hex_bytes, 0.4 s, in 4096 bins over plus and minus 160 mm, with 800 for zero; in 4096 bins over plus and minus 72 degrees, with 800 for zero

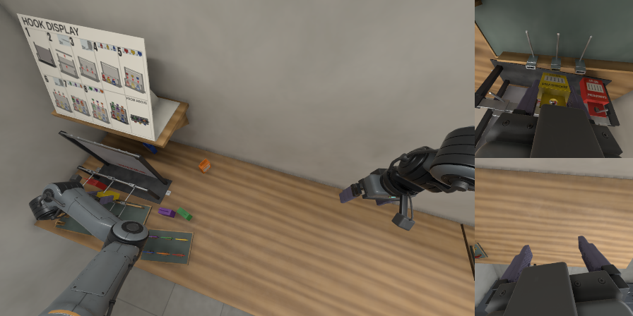R 363 520 143, 0 100 0, 100 0 -7, 94. L -587 776 223, 14 90 42, -95 0 31, 55. Head 4 62. Camera 886, 0 88 47, 100 0 0

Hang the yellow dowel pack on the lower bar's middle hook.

7FF8008008008008000007B581B8548007FC7F9710800800
